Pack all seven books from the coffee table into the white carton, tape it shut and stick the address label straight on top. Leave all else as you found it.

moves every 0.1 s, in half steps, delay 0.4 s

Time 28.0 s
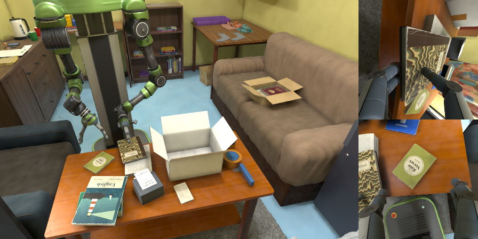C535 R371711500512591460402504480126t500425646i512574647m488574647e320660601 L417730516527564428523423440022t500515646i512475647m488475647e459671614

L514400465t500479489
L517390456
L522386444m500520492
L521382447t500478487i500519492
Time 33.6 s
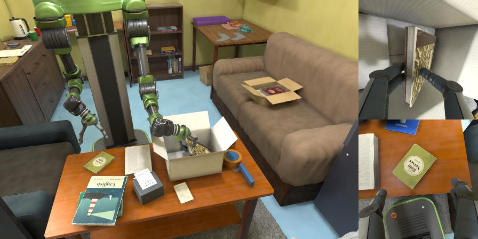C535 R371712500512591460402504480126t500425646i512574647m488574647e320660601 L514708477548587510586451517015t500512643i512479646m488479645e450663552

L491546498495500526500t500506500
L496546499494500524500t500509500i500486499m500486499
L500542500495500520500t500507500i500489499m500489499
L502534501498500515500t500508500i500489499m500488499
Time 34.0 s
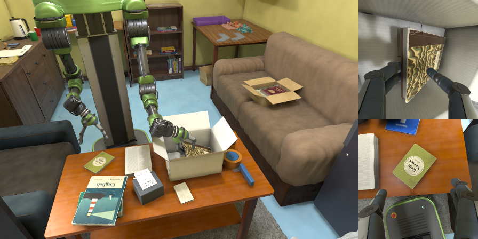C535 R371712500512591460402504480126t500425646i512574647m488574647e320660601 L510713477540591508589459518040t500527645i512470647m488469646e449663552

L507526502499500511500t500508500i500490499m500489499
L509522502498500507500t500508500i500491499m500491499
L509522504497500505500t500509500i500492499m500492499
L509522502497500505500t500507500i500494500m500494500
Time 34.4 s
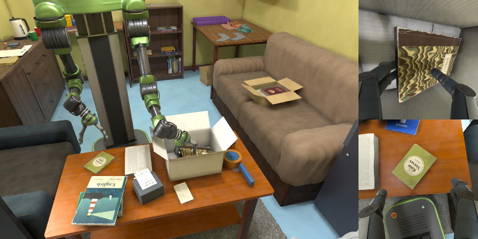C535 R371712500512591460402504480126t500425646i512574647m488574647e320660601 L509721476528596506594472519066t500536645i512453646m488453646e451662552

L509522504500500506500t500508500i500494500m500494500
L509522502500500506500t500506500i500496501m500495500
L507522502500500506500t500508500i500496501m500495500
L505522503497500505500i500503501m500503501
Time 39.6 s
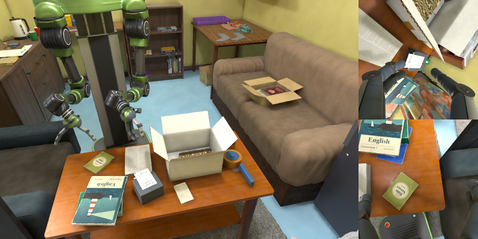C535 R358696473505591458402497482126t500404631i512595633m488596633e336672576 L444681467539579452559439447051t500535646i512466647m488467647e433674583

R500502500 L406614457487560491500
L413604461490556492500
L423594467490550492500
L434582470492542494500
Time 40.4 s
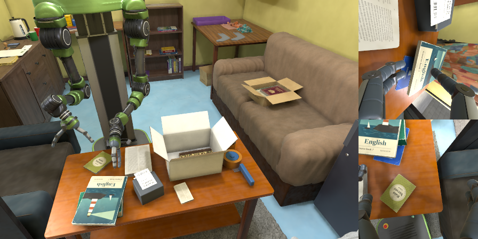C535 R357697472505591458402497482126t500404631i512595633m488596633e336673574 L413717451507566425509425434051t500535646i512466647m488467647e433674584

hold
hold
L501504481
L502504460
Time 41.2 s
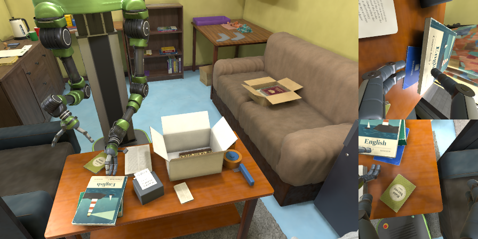C535 R357697472505591458402497482126t500404631i512595633m488596633e336673574 L406725447497565424498424436051t500535646i512466647m488467647e432673579

L499502473t500495500i500506500m500506500
Lt500495500i500506500m500506500
Lt500495500i500506500m500506500
L502500499t500495500i500506500m500506500
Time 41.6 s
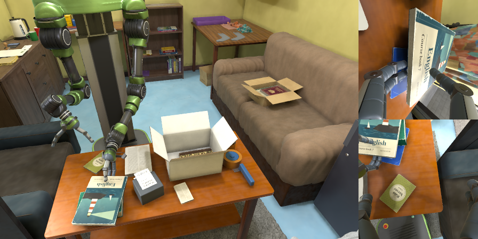C535 R357697472505591458402497482126t500404631i512595633m488596633e336673574 L406725437497564424498424436044t500531646i512470647m488471647e429670569

Lt500495500i500506500m500506500
Lt500495500i500506500m500506500
Lt500495500i500501500m500501500
Lt500495500m500500499
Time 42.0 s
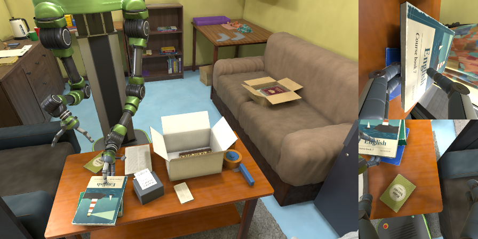C535 R356697472505591458402497482126t500404631i512595633m488596633e336673574 L406725435497565424498424436031t500525646i512477647m488478647e428669565

Lt500495500m500499499
Lt500495500
Lt500495500
Lt500495500
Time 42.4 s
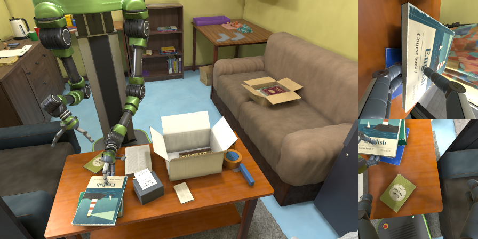C535 R357697472505591458402497482126t500404631i512595633m488596633e336673574 L406725435497565424498424435022t500519646i512480647m488480648e429669565

L500494500t500499499i500502499
L499484496t500489495i500511497m500510497
L500464492t500479489i500520493m500519493
L500440485t500474484i500525489m500525489
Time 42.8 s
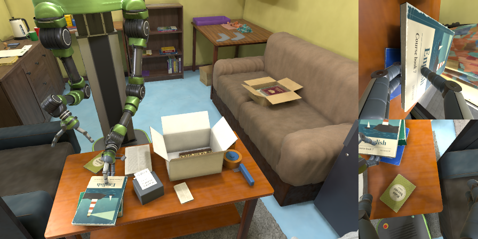C535 R356697472505591458402497482126t500404631i512595633m488596633e336673574 L406725434497564424498424436018t500514646i512479647m488479647e429669565

L500418477i500524489
L500404469t500478487i500524489
L499396457t500479488m500522491
L500392444i500523490m500520492
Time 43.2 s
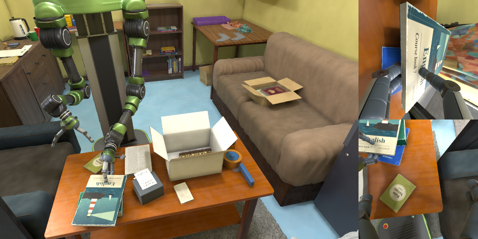C535 R357697472505591458402497482126t500404631i512595633m488596633e336673574 L406721434497564424498423436010t500508643i512482647m488482646e429669565

L499392432t500478487i500522491
L496392424t500477486m500517493
L496388431498500499500
L497380451t500475485i500519492m500515494
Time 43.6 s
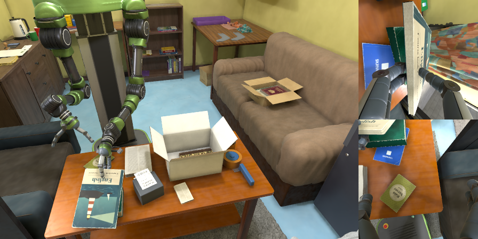C535 R357697472505591458402497482126t500404631i512595633m488596633e336673574 L406705428497565424498424435006t500508643i512484645m488486644e429669565

L511374487498490499500
L534374528497472497500t500474483i500517494m500514495
L553382560497456497500
L568392575495448497500
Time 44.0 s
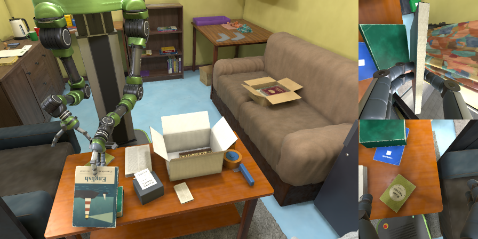C535 R356697472505591458402497482126t500404631i512595633m488596633e336673574 L405687416498565424498424435006t500510644i512486644m488487644e427665555

L574400576495444497500
L578406575495444497500
L579410572495444497500
L579414572495444497500
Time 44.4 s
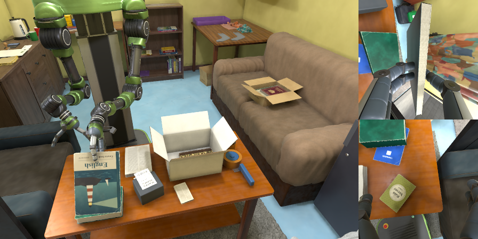C535 R356697472505591458402497482126t500404631i512595633m488596633e336673575 L411666420511564424508423436006t500510645i512486644m488488643e426664554

L581416570495444497500
L582420569497442497500t500473483m500513496
L586424568497442497500
L592430565497442497500
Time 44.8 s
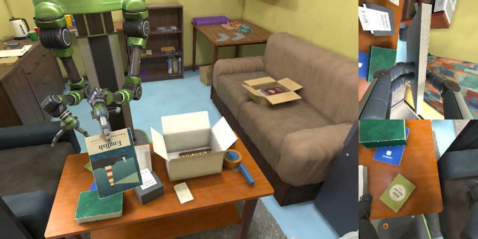C535 R356697472505591458402497482126t500404631i512595633m488596633e336673574 L425650432534563430526422443006t500510645i512486644m488488643e425665556

L596438564495444495500
L599446563497444495500
L603456562497444495500
L607466561497442495500
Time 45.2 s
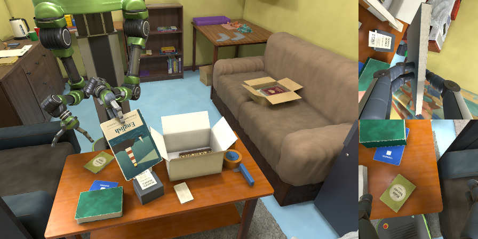C535 R356697472505591458402497482126t500404631i512595633m488596633e336673574 L439637443555562444542422454006t500510645i512486644m488487644e423663553

L609480558497442495500
L612494557497444495500
L614506557497444497500t500473482i500516494
L615518559497444497500
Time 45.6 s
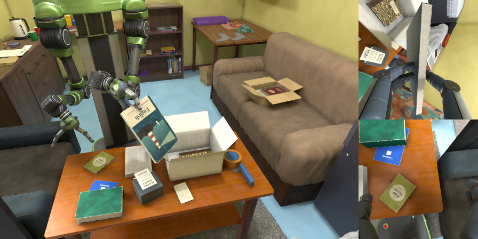C535 R357697472505591458402497482126t500404631i512595633m488596633e336673574 L456628453571561464553420470006t500510645i512486644m488487644e424660548

L612526557497446497500
L609534554498448494500
L597538547498456494500
L578544535499466496500
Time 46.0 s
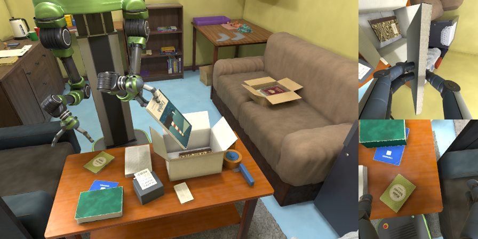C535 R357697472505591458402497482126t500404631i512595633m488596633e336673574 L475628463579559488559420490006t500510645i512486644m488487644e429658544

L551540522499478498500
L528524511
L510510506499496498500
Lt500472481m500513496
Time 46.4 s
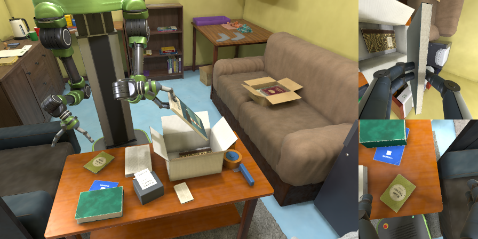C535 R357697472505591458402497482126t500404631i512595633m488596633e336673574 L493634472581558510558419507006t500510645i512486644m488487644e437657542

hold
hold
L499498502501500498500
hold
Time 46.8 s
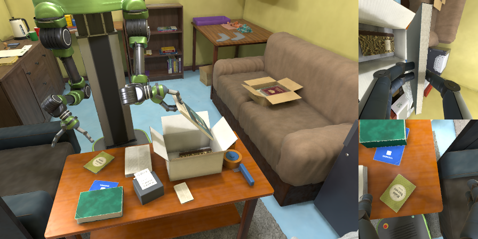C535 R357697472505591458402497482126t500404631i512595633m488596633e336673575 L498638474580558516557419512006t500510644i512486644m488487644e440657542

L501508502
L507522502
L516552504499500502500
L529584507498500507500
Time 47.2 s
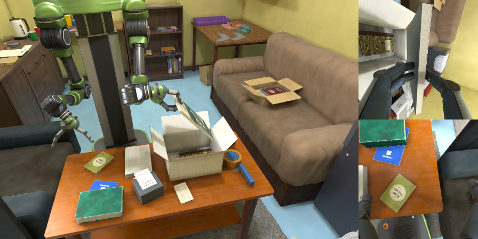C535 R357697472505591458402497482126t500404631i512595633m488596633e336673575 L498638474580558516557419511006t500510644i512486644m488487644e440657542

L538614511498500509500
L545636513499500511500
L542640512497500511500
L540636512497500511500
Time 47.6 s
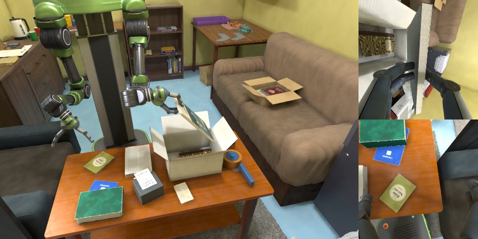C535 R357697472505591458402497482126t500404631i512595633m488596633e336673575 L499643474579559516558419512006t500510644i512486644m488487644e440658543

L534618510
L525598508
L514572505
L507554504500500500500
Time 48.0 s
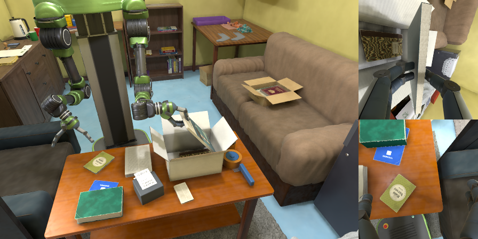C535 R357697472505591458402497482126t500404631i512595633m488596633e336673574 L507665476575564515563423513006t500510644i512486644m488487644e443661548

L499542502499500502500
L485540500500500506500t500472480i500516495m500512497
L474540496499500511500
L470542496497500513500
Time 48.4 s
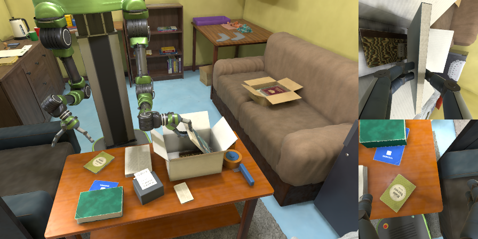C535 R357697472505591458402497482126t500404631i512595633m488596633e336673574 L511682477573566515565425513006t500510644i512486644m488487644e445663551

L470540496496500516500t500486492i500509497m500508497
L470538496496500516500t500502501i500501499m500502499
L468534496498500515500t500504502i500500499m500501499
L467530494498500515500t500505501i500499499m500500499
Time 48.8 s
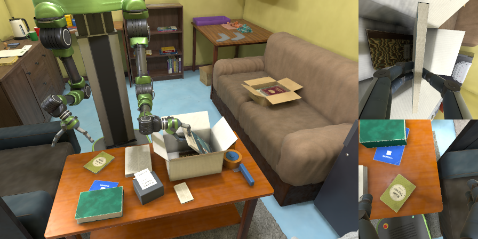C535 R357697472505591458402497482126t500404631i512595633m488596633e336673575 L509689476570570514568428513006t500508643i512485645m488485645e444663551

L469526494496500516500t500502500i500501499m500501499
L472524495496500518500t500502500i500500499m500500499
L479526497495500522500t500512501i500492500m500492500
L489530499493500529500t500518501i500484500m500484500
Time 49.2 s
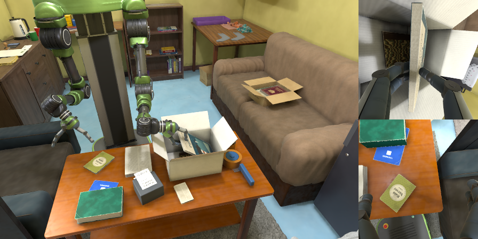C535 R357697472505591458402497482126t500404631i512595633m488596633e336673575 L503695475564576513575435515010t500510644i512483646m488483646e444663551

L498532501493500535500t500511501i500488501m500488501
L503534503491500537500t500512501i500485500m500485500
L505534503491500537500t500509501i500488500m500488500
L505534503491500537500t500509500i500488499m500488499
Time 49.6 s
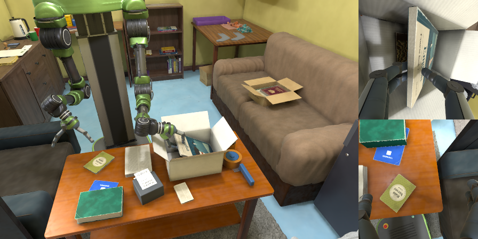C535 R357697472505591458402497482126t500404631i512595633m488596633e336673574 L499700474555583511581444516024t500518645i512477646m488477646e443663551

L504534501492500539500t500508500i500489499m500489499
L504534501492502539500
L505534503493500535500t500507500i500492500m500492499
L505536503495500526500i500496500
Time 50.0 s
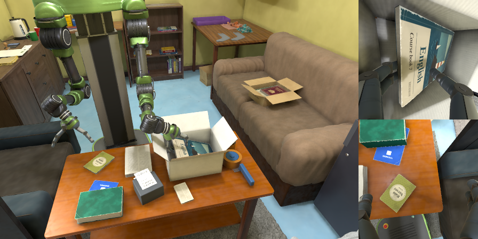C535 R357697472505591458402497482126t500404631i512595633m488596633e336673574 L499706474536593507591463518057t500533646i512458646m488459646e446663552

L505540503496500518500t500508500i500494500m500494500
L504542501i500497500
L502544501t500508500i500495500m500495500
L502542501m500498501
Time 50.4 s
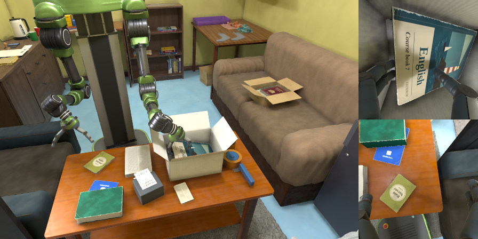C535 R357697472505591458402497482126t500404631i512595633m488596633e336673574 L499712474516599503597484519077t500541646i512447646m488447645e449663552

L503544503t500508500i500498501
L505544503i500503501m500504501
L498538501499500504500t500505500i500504501m500504501
L485524498495500514500
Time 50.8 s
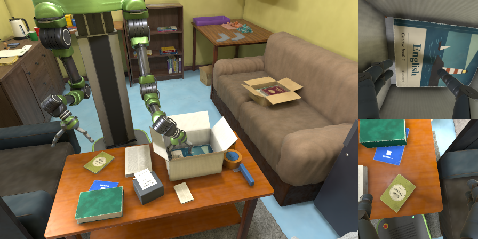C535 R357697472505591458402497482126t500404631i512595633m488596633e336673574 L499719474510599502598490519092t500550646i512440646m488441645e451663552

L485502498496500518500
L498480501
L510450508499504502500t500492500i500508500m500508500
L512418515499508490500t500489500i500512500m500512500
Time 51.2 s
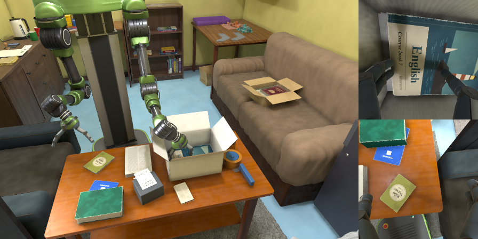C535 R357697472505591458402497482126t500404631i512595633m488596633e336673574 L500726474509600502598491519097t500557646i512442646m488443646e452662552

L502390522500514477500t500489500i500512500m500512500
L489370528500520469500t500498500i500502500m500502500
L477360531501522465500t500487499i500510500m500510500
L469356533502524462500t500498500i500502500m500502500
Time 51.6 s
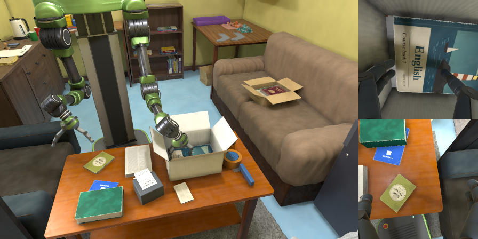C535 R357697472505591458402497482126t500404631i512595633m488596633e336673574 L499721475503600501598497518089t500553646i512447647m488447647e453662552

L464356534502524462500t500486498i500512499m500512499
L459358534502524462500t500502500i500500499m500499500
L458368530503522464500i500499500m500498500
L461388525502518468500
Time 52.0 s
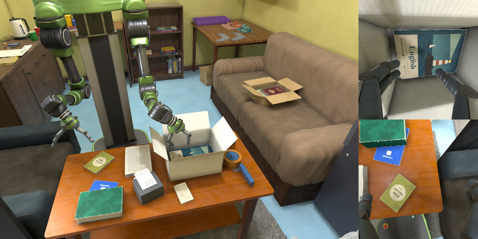C535 R357697472505591458402497482126t500404631i512595633m488596633e336673574 L498700479520598499598480508067t500541646i512457647m488458647e448666559

L469420516503514479500
L482456509503508487500
hold
hold
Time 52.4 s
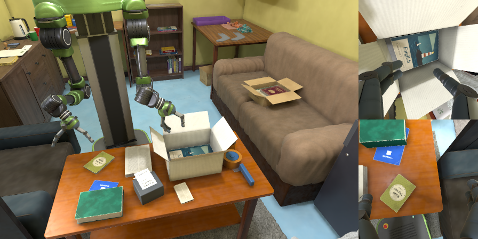C535 R357697472505591458402497482126t500404631i512595633m488596633e336673574 L492676484540592496591460494065t500541645i512460646m488459647e443669564

hold
hold
R516504506 L514498536499504498500
R537510513 L531496570498510494500
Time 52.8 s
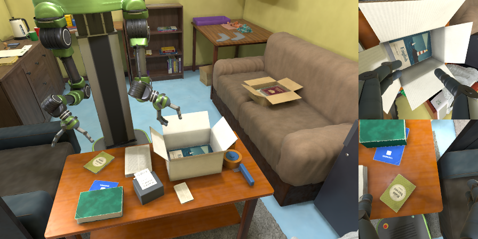C535 R357697472505591458402497482126t500404631i512595633m488596633e336673574 L489668485547588495588453489067t500542646i512459647m488458647e440670565

R571518527 L550492611498514492500
R601526537 L561490635497518488500
R623532544 L566490648497520488500
R632534546 L567490650496520486500
R635534547 L559490637497518488500
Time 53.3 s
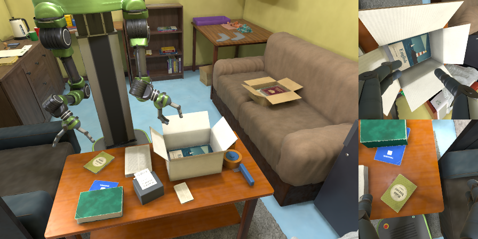C535 R359697472505591458402497482126t500404631i512595633m488596633e335672575 L491668489548588494587452488067t500542646i512459647m488458647e441671570

R637534547 L549490615497516490500
R637536547 L530494575
R638536546
R637536547
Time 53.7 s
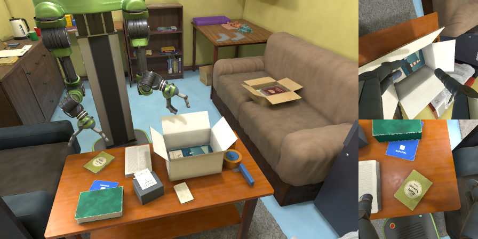C535 R377702478504591458402496483126t500404631i512595633m488596633e327672577 L502666512551585486582447479067t500542646i512459647m488458647e438675594

R638534546 L501502502499500498500
R635534547
R630532544
R605526538
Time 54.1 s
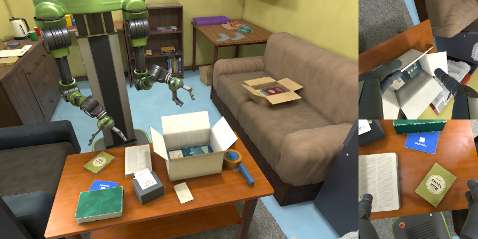C535 R400707486504591458402496483126t500404631i512595633m488596633e322673568 L508664527554582481578443474067t500542646i512459647m488458647e432674608

R578518527
R541512516
R519506507
hold
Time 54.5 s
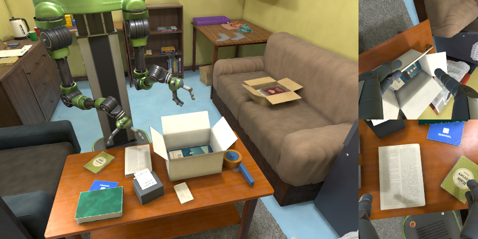C535 R423713494504591458402496483126t500404631i512595633m488596633e329675557 L509664527554582481578443474067t500542646i512459647m488458647e432674608

hold
hold
hold
hold
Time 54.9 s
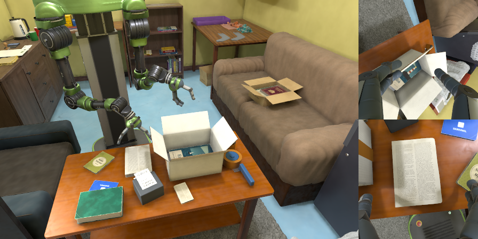C535 R433715497504591458402497482126t500404631i512595633m488596633e335675553 L509664527554582481578443474067t500542646i512459647m488458647e432674609

L499500502
R498502499
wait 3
R499514498
R500530494
R501552489
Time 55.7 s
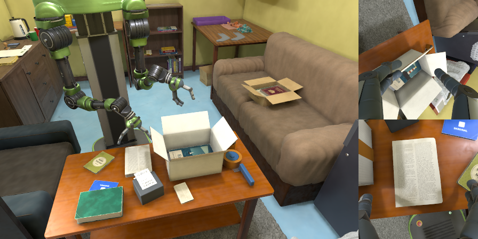C535 R433715497505591458402497482126t500404631i512595633m488596633e335675553 L509664527554582481578443474067t500542646i512459647m488458647e432674609

R500568485
R500574485
R500568485
R501554487
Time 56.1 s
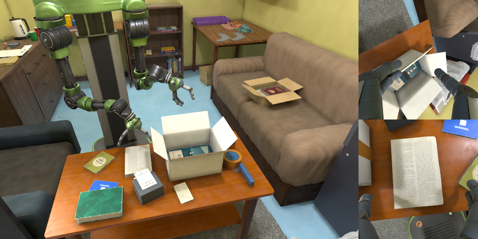C535 R433718496505591458402497482126t500404631i512595633m488596633e335675553 L509664528554582481578443474067t500542646i512459647m488458647e432674609

R500542492
R499528496
hold
hold
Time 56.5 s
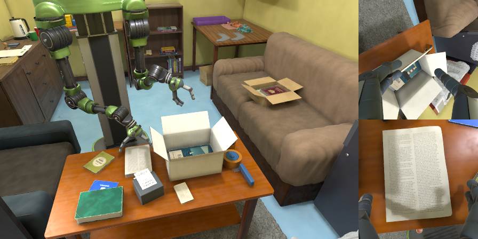C535 R434730494505591458402497482126t500404631i512595633m488596633e336675553 L509664527554582481578443474067t500542646i512459647m488458647e432674609

Rt500504503i500495503m500496502
Rt500512508i500488508m500489507
Ri500488509m500489508
Rt500512508i500489508m500489507
